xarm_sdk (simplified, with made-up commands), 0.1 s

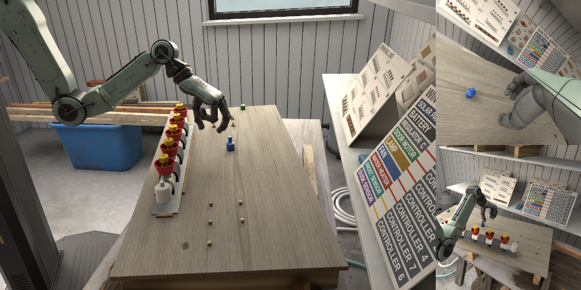R 584 -139 855, -1 0 -100, 81 -59 -1, 47, tips 19 24 149, 30 89 150, 8 89 149, -14 49 80. Base. Camera 396 -1098 1264, 19 88 -44, 97 -24 -7
arm.set_servo_cartesian([583.7, -138.6, 854.9, -179.6, 0.5, 54.1])
arm.set_gripper_position(344)
arm.move_thumb(19.5, 23.7, 148.9)
arm.move_index(30.3, 89.4, 149.5)
arm.move_middle(8.1, 89.4, 149.3)
arm.move_ring(-13.6, 48.6, 79.7)
base.move(0.0, 0.0, 0.0)

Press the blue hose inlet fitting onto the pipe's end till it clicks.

arm.set_servo_cartesian([608.2, -117.8, 847.2, -179.8, 0.0, 62.8])
arm.set_gripper_position(332)
arm.move_thumb(19.4, 24.0, 149.0)
arm.move_index(30.3, 88.9, 149.9)
arm.move_middle(8.1, 88.6, 149.7)
arm.move_ring(-13.6, 48.1, 79.9)
